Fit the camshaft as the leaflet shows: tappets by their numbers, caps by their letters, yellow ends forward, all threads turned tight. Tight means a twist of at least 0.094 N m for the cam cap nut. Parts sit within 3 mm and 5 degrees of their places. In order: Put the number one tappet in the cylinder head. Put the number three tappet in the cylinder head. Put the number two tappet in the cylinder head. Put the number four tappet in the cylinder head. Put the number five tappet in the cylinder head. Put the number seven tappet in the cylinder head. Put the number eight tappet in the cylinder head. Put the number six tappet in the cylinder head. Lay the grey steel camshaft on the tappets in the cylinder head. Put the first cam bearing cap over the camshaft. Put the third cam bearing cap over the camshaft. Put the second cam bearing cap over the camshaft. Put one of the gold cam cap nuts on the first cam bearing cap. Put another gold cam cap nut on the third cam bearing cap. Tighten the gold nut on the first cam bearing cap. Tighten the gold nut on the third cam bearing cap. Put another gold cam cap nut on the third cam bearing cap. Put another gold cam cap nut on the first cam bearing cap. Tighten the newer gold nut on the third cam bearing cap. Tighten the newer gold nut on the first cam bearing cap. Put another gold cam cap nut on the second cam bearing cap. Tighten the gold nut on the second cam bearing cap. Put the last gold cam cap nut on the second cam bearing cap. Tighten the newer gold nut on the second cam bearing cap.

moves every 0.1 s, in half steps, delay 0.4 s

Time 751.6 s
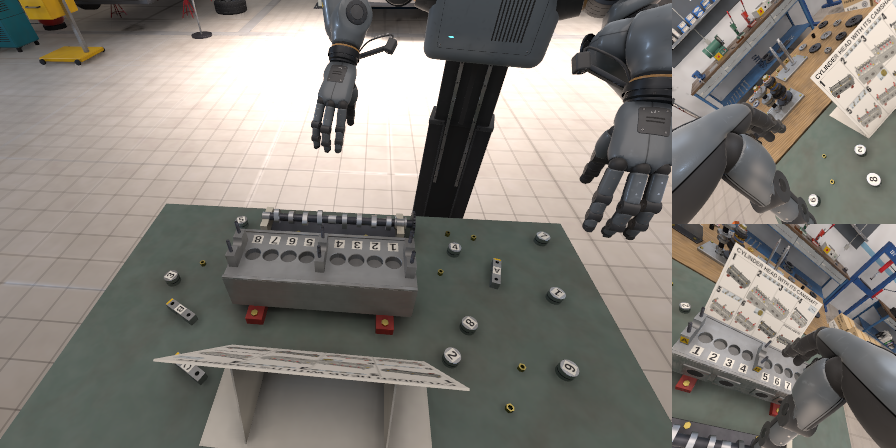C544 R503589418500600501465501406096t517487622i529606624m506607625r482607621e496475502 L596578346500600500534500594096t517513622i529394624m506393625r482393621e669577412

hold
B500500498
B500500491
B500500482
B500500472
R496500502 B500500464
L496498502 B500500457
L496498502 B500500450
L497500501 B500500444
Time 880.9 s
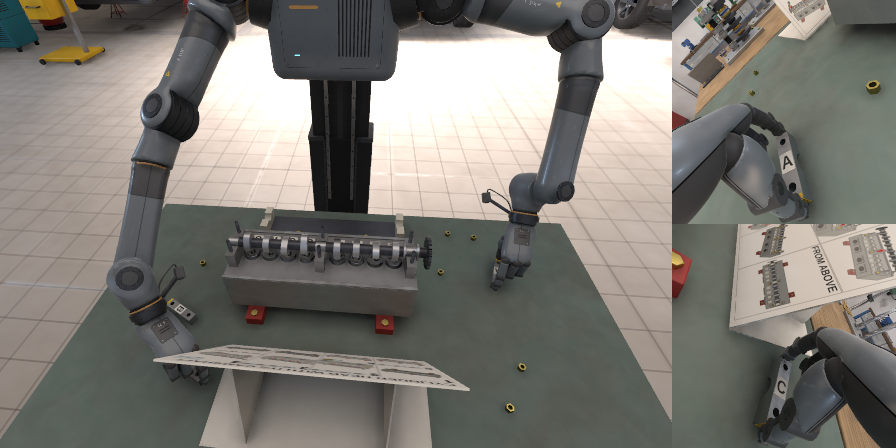C544 R421670326489598482578497438052t516500624i528594625m506544570r487540562e412578420 L604670385500600500526500597051t514499624i528406625m506456571r487460563e626545447

R488446505r500501498 L494442499500496500500t503480500m500500497r500499498
R476420516500494500500m500501498r500501499 L480414495500494500500t503481501i498520501e507440523
R471408529500480500500 L459396494500490500500i498519501m500499498r500499499
R474424531500450500500i498474499r500501499 L436386486500488500500t503482501i498518501r500499499e502436532
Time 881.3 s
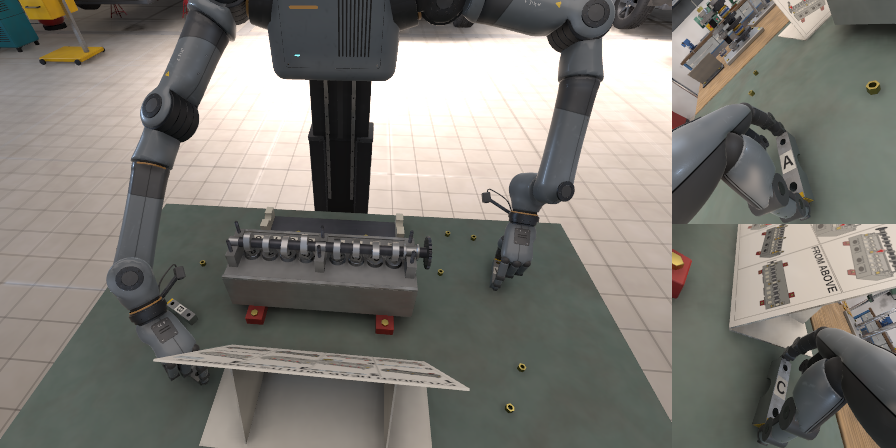C544 R421670326489598482578497438052t516500624i528593625m506544566r487541559e411578420 L604669385500600500526500597052t516499624i528406625m506456567r487460560e626544447

R484446528500420500500 L419396484500490500500t503481501i498519501r500499499e498438503
R487460525503406499500 L409410474499490502500t503478500i498522500r500499499e497458493
R493462524503402499500 L405420472500488500500t503477500i498523500
R495464527502402501500 L400426476500488500500t503476500i498524500
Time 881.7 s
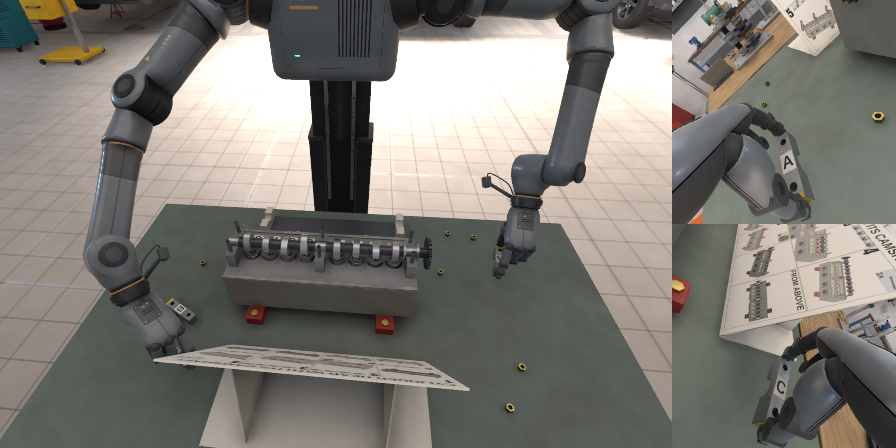C544 R416652330490598481585498447052t516500624i528593626m506545564r487542557e394568427 L598649383500600500519500598053t516500624i528406625m506456564r487459557e628529453

R495460532500402500500i498476500 L396428476500490500500i498523500
R496462537500402500500 L392432478500490500500t503477500
R499462537502402501500 L392438478499490502500
R500464535502402501500 L398452477499490502500e478606447
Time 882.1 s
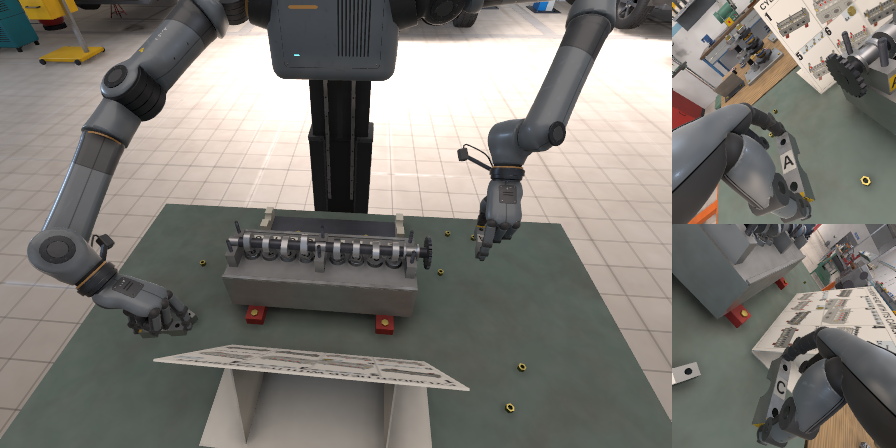C544 R414645335503598479600498504052t516500624i528593625m506545564r486543556e400565418 L580632379500600500512500599053t517500624i528406625m506455563r486458556e627524452

R503466534502402501500 L407470477500492500500e468604437
R501470538502402501500 L432498485500494500500
R502468540502402501500 L459520494
R505466543502402501500t504526500i497475500 L484520500500498500500
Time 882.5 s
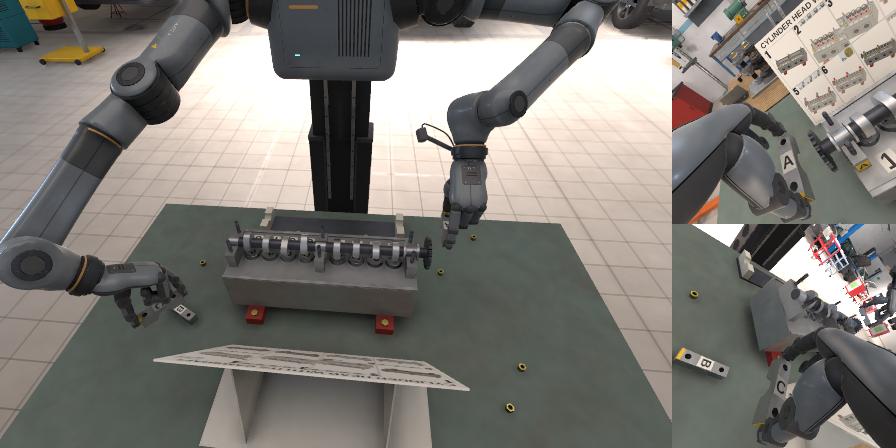C544 R413637343516598486571498570052t516500624i528593625m506545564r486543556e415559404 L556617375500600500504500600052t517500624i528406625m506455563r486458556e627541449

R512468542502402501500
R517470538502404501500
R518470536502404501500i497474499
R518472536500402500500t504527500i497473499
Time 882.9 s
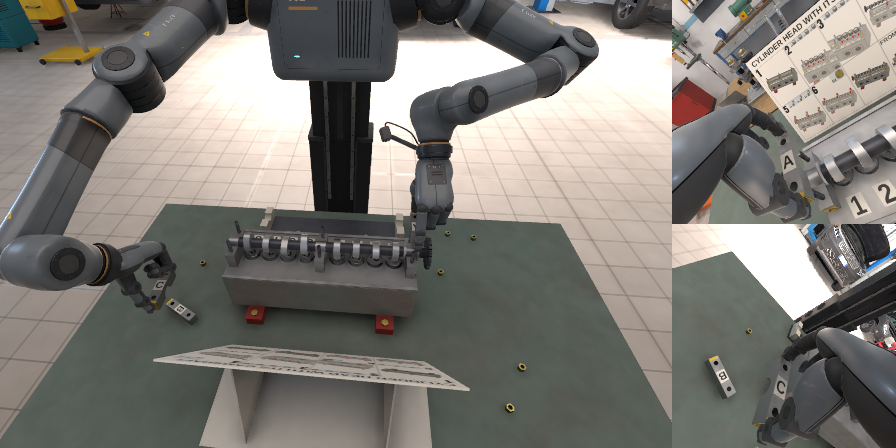C544 R413630351521598500506498600052t516500624i528593625m506545564r486543556e408551404 L541616371500600500499500600052t517500624i528406625m506455563r486458556e620559439

R520474537500404500500
R526476539502404501500
R531478537502404501500
R537480536502406501500
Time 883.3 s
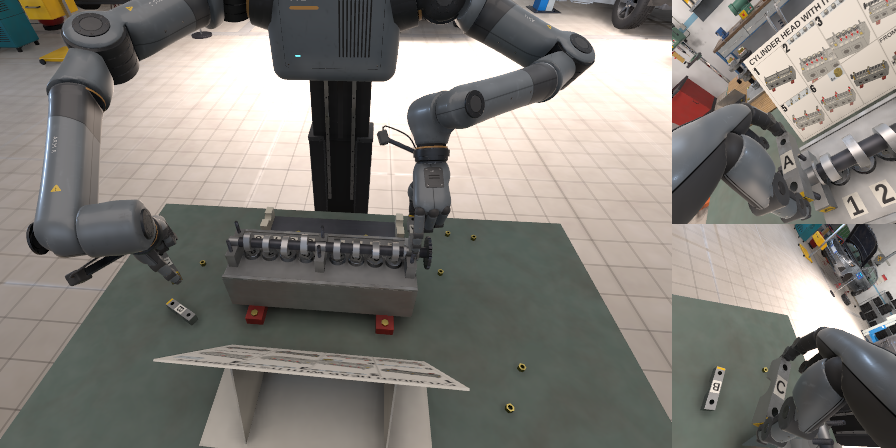C544 R416624360514598514437498578052t517500624i528594626m506545564r486543556e400540407 L541617371500600500498500600052t517500624i528406625m506455563r486458556e620560439

R541484533501406503500
R542488532499406502500
R543490530500406500500t503526500i497475500
R544492528502406501500
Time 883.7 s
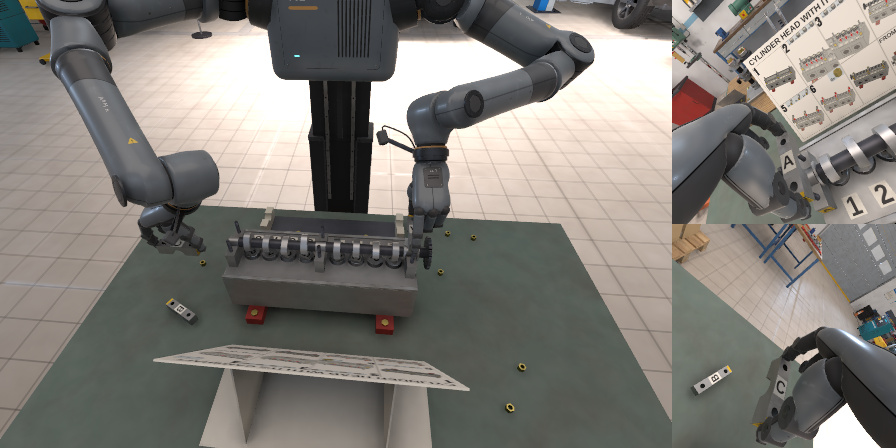C544 R421619368501598520401498515052t517500624i528593625m506545564r486543556e394529411 L541617371500600500498500600052t517500624i528406625m506455563r486458556e620560439

R544494528502406501500e482468527
R542496527500414500500i497473499e480470530
R537500524500426500500t503527500e481474528
R530508520500448500500
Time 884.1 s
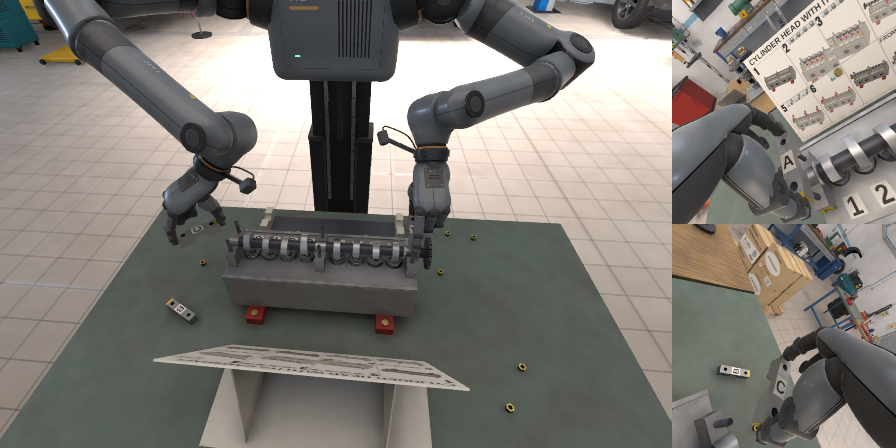C544 R429616374487598516416497446052t517500624i528593626m506545564r486543556e390521415 L541617371500600500498500600052t517500624i528406625m506455563r486458556e620560439

R521516515501472498500
R512514507
hold
R500500500498500499500
